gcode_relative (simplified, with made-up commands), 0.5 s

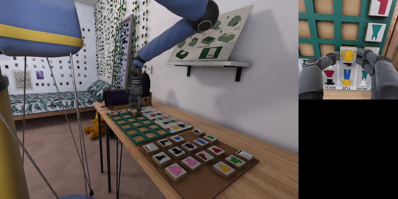R 538 6 791, 1 0 -100, 18 98 0, 44, tips 0 -34 176, 15 33 178, -15 33 178. Camera -17 -719 1083, 66 71 -23, 74 -68 4

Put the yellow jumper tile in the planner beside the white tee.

G91 G1 X-1.0 Y-0.1 Z-7.9 A0.0 B0.1 C0.5 S29.1
